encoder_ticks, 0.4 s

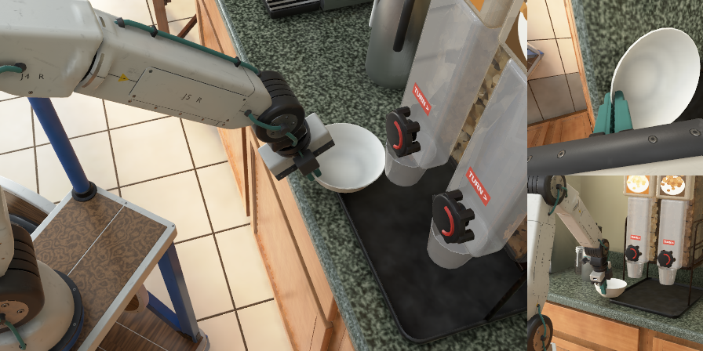R joints -52 8 122 1 28 88, 565 397 985, 22 30 -93, 56 74 37, 3. Camera 762 -145 1773, -28 51 -81, 88 47 -1
1455,2142,3438,2056,2364,3053,3

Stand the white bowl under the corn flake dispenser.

1533,2170,3404,2045,2375,3056,0
